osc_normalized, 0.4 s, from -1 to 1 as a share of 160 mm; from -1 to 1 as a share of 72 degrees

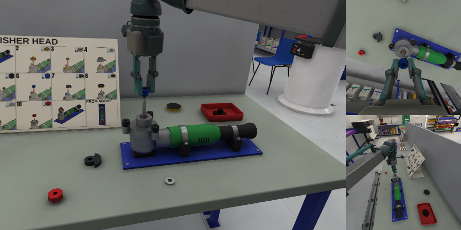R 762 -562 202, 0 0 -100, -92 -39 0, 23. Base. Camera 846 -4 403, -25 -86 -44, -97 25 7

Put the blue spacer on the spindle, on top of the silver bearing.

[0.000, 0.000, -0.158, 0.000, 0.000, 0.000, 0.59, 0.000, 0.000, 0.000]
